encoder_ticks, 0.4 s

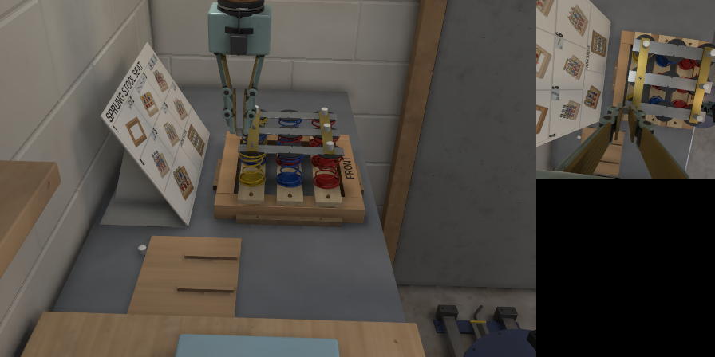R joints 24 41 89 1 49 82, 812 -348 1050, 2 1 -100, -95 30 -1, 14. Torso joints 171. Base. Camera 1049 647 1575, -24 -80 -55, -96 28 2
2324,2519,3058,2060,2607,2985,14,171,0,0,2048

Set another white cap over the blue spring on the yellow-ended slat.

2383,2504,3067,2050,2617,2934,0,171,0,0,2048
